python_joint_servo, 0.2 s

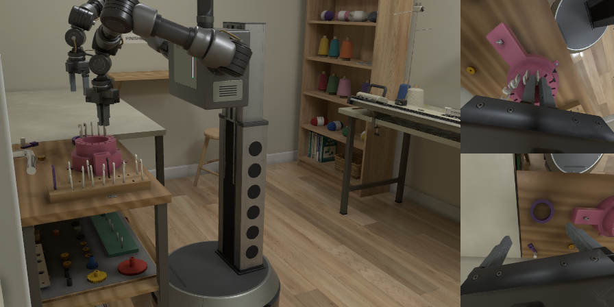R joints 130 44 -126 120 -71 21 146, 458 -329 219, 0 0 -100, -24 97 0, 110. L joints 114 -8 -113 101 -60 18 -117, 433 -40 145, 0 0 -100, -69 73 0, 10. Torso joints 683. Base. Camera 807 1631 531, -45 -85 -29, -88 47 2
right.servo_j([2.272, 0.767, -2.205, 2.086, -1.235, 0.364, 2.555])
right.gripper.move(0.110)
left.servo_j([1.991, -0.139, -1.968, 1.770, -1.047, 0.319, -2.045])
left.gripper.move(0.010)
torso.move(0.683)
base.move(0.000, 0.000, 0.000)

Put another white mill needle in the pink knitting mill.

right.servo_j([2.272, 0.764, -2.203, 2.086, -1.235, 0.365, 2.559])
left.servo_j([2.034, -0.055, -1.936, 1.857, -1.069, 0.338, -1.990])
